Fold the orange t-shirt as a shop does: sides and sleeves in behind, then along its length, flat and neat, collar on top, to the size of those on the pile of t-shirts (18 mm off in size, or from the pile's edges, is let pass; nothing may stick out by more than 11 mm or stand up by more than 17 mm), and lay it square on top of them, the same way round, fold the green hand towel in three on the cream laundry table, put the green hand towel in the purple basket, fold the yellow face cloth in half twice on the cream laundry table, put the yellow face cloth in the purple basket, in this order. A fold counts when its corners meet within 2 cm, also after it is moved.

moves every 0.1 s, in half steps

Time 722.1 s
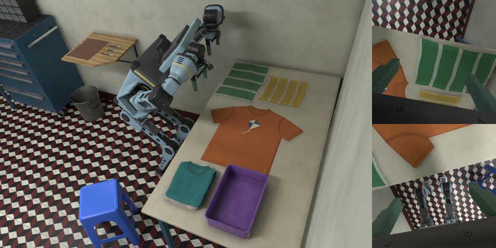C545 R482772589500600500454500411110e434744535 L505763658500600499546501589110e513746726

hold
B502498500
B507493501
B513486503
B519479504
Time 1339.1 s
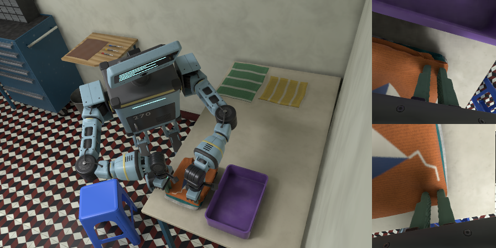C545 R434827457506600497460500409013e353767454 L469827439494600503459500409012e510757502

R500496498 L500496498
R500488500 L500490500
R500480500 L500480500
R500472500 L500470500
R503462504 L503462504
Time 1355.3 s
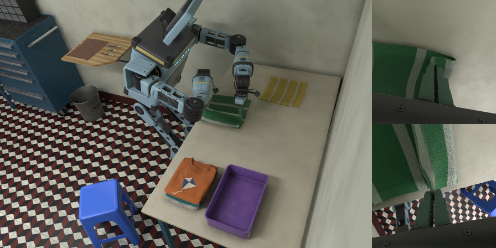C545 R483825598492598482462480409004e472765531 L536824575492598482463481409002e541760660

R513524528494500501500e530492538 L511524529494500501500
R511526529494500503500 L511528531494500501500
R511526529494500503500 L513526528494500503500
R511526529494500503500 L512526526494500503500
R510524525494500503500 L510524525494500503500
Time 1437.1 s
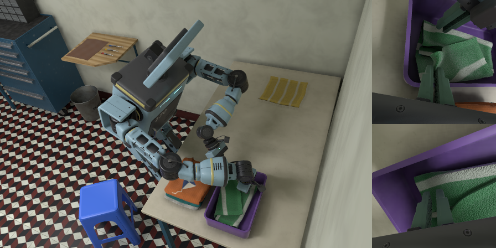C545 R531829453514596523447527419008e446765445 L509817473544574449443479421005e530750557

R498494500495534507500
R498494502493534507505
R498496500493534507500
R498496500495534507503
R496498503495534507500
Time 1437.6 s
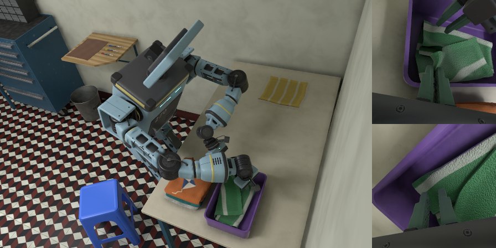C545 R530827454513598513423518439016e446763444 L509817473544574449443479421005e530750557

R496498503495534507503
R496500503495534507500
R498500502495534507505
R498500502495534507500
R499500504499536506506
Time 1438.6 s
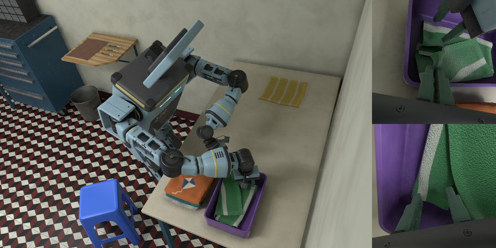C545 R529828456506600503400506500040e449761447 L509817473544574449443479421005e530750557

R497506507503536504506
R497508507503536504500
R499508508503534504504
R499510508503530506500
R499508506503528504500
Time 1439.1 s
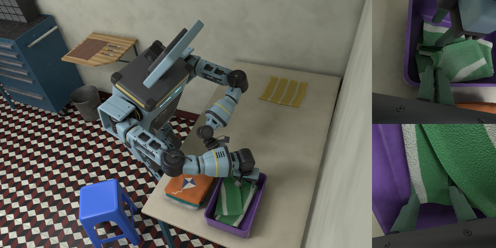C545 R528830458503600504405502532050e450763449 L509817473544574449443479421005e530750557

R499506506502522502500
R499504504500516502500
R498502502500508502500
R500502500500502500503
R500500498500500500500
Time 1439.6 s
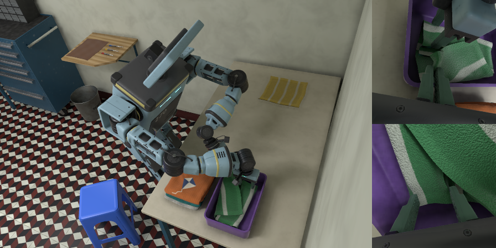C545 R528831459502600505410500544053e450763449 L509817473544574449443479421005e530750557

hold
hold
hold
R495506507
R492512511
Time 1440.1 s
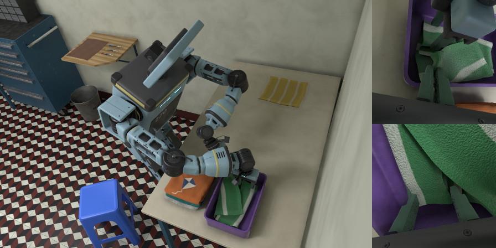C545 R527832459502600505410500543053e450764449 L509817473544574449443479421005e530750557

R491518510
R497520505
R498522502
R498518502
R500514500
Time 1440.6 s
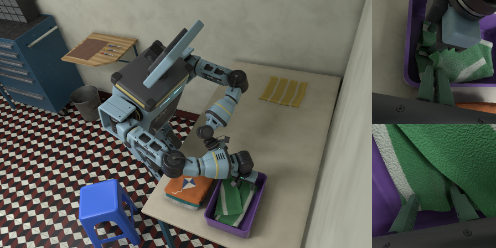C545 R527837460502600505410500543053e450766449 L509817473544574449443479421005e530750557

R500508500
R500506500
R500504500500500500505
R498504502
R496504503500500500505
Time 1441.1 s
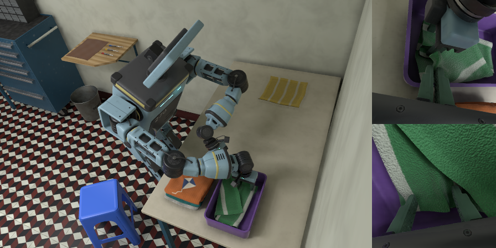C545 R526837461502600505410500543062e450767450 L509817473544574449443479421005e530750557

R494504503
R494504501500500500504
R494504501
R494504503500500500505
hold
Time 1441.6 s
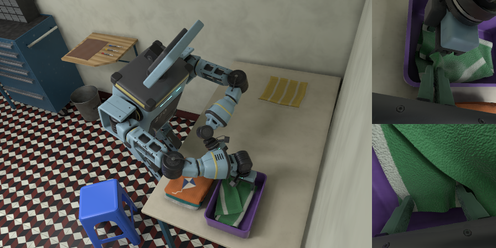C545 R525837461503600504410501543070e448767448 L509817473544574449443479421005e530750557

R494504501500500502504
R494504501
R494504501
hold
R496504501500500500500
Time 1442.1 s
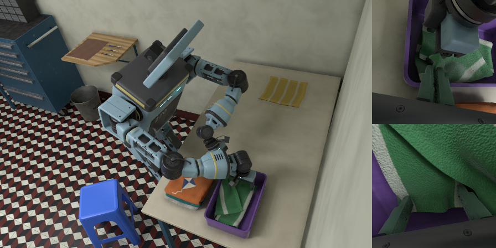C545 R525837462502600505410500543074e448767448 L509817473544574449443479421005e530750557

R498504500
hold
R498504500500500500504
hold
R496504503500500500503
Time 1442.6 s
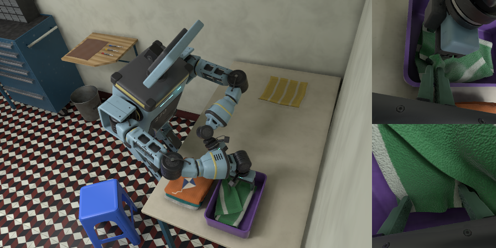C545 R524837462503600505410501543080e448767447 L509817473544574449443479421005e530750557

hold
R496504503
hold
hold
R498500500
R500494500
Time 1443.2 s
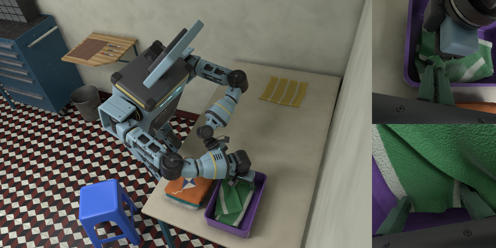C545 R524837462503600504410501543080e447767447 L509817473544574449443479421005e530750557

R504484497
R509476494
R518468489
R522466488
R517478491
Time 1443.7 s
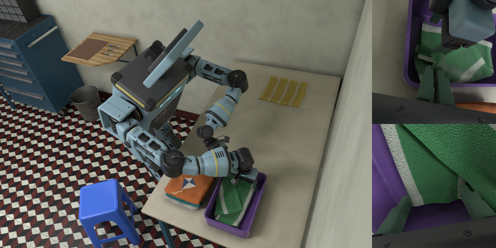C545 R527830460503600505410500543080e450763448 L509817473544574449443479421005e530750557

L500500500
hold
hold
hold
R498502502500500500487
R498506512498500502500
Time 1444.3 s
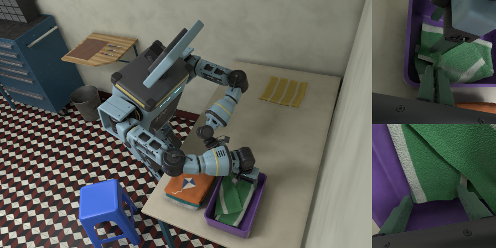C545 R528830460503600504410500544068e450763449 L509817473544574449443479421005e530750557

R498512523496500503485
R498518525496500503500
R497522519496500503500
R500522510
R501522504
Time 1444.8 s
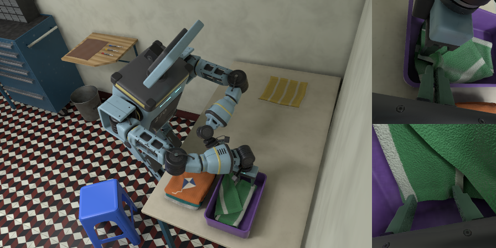C545 R528835465500600502410500543060e452765452 L509817473544574449443479421005e530750557

R500520500
R500518500
R500510500
R500506500500500500504
R498504500
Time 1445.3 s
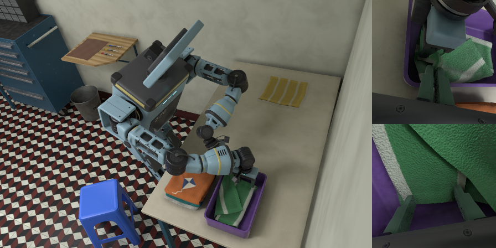C545 R528837465501600502410500543064e452766453 L509817473544574449443479421005e530750557

R496504501500500500504
R494504501
R494506501500500500505
R494506503
R494504503500500500503
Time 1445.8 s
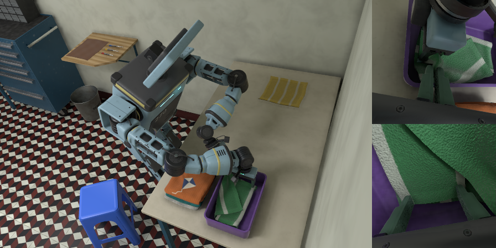C545 R527837465501600501410500543074e451767451 L509817473544574449443479421005e530750557

R494504503
R494504501
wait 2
R498506500
hold
R498504500
R498498500
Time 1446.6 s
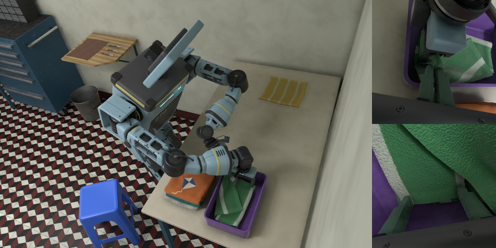C545 R526837466501600501410501543074e451767451 L509817473544574449443479421005e530750557

R498492500500500502497
R502480500
R506470497500500500490
R509472492
R512478488502500500488
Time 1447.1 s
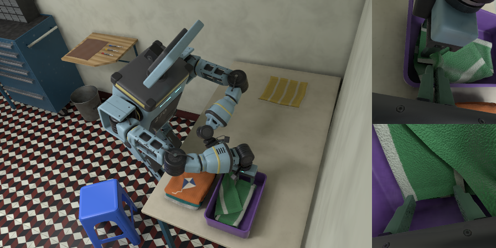C545 R527832465501600501410500543064e451764450 L509817473544574449443479421005e530750557

R517476483504500497500
R518474477504500497484
R514474473
R507476468504500497489
R498480462
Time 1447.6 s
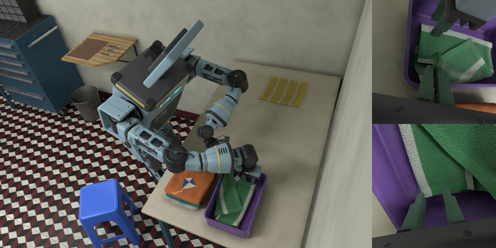C545 R531825458502600504410500543027e453761451 L509817473544574449443479421005e530750557

R489486457504500497491
R484490452504500497500
R479492445504500499491
R475494443504500499500 L504500497500500502500
R473496444504500497500 L508502497503500504500
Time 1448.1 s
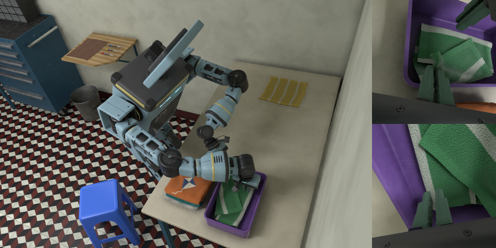C545 R526822445504600508410500543008e447759445 L509817473543574449443479421005e530750558

R473498446504500497500 L509502494503500508500
R473500448504500497493 L513502492504500512500
R474504450 L516504489506500513500
R474508452502500500500 L516504489506502513500e505494507
R476508455502500500500 L516504489506502513500e503494504
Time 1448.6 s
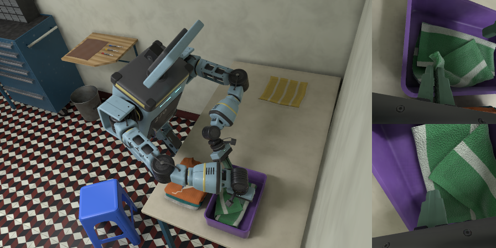C545 R519823430506599511410500543000e440760438 L513818471535580452445477420005e531750559

R479508461502500500500 L518504489506502513500e503498504
R483508470502500500500 L518506489505502515500
R488506478 L516508489505502515500
R494502487 L516506487504500513500
L516508489506500513500
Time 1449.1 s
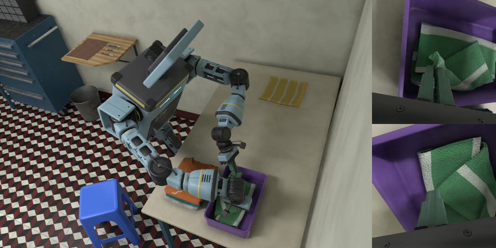C545 R515824423506599512410500543000e438760437 L518820468524587456447473419005e532751560

L516510489507502515500
L516512489505502515500
L516514489505500515500
L516514489504500513500
L514514490504500513500
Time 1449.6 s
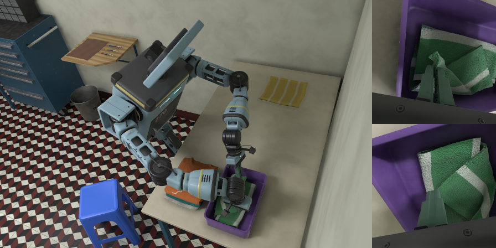C545 R515824423506599512410500543000e438761437 L523823465511591460451470418005e531754560

L513516492504500512500
L511512494503500508500
L507508495501500506500
L504504497501500504500
hold
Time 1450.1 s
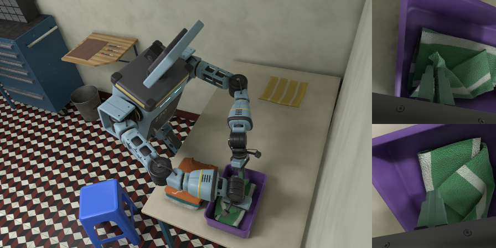C545 R515824423506599512410500543000e438761437 L525826463504593463453469417005e530758558

hold
R501502504 L502500498
R499502506 L506502497500500502500
R497504509 L507506495503500504500
R498506511 L507508495503500504500
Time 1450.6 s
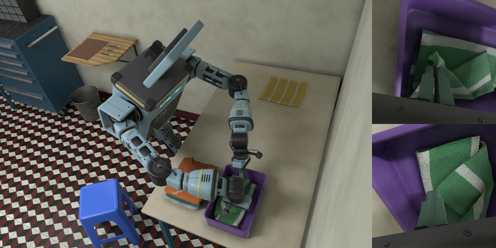C545 R515825424506599512410500543000e437761436 L526827463503593464453469417005e529758558

R498510512 L507510495503500506500
R496510513498500500500 L511512494503500506500
R496510515 L511512494503500506500
R498508512 L509512494503500504500
R498510511 L507514495503500504500
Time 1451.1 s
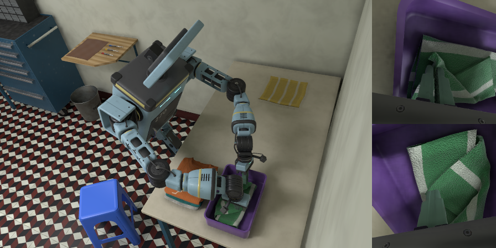C545 R514827427506599511410500543000e435762435 L529830461499594466455469416005e527761555

R498510511498500500500 L507514495501500506500
R498510511 L509514494501500506500
R500510510 L509514494503500504500
R499510508498500502500 L506514497503500504500
R499510506 L504512497503500504500
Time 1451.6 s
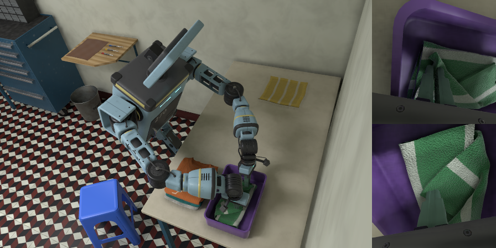C545 R514830430505599510410500543000e435763435 L531834460494595468456469416005e523764552

R499508506 L504510499503500504500
R501506504 L504508499
R500504500
R500502500 L502504500
hold
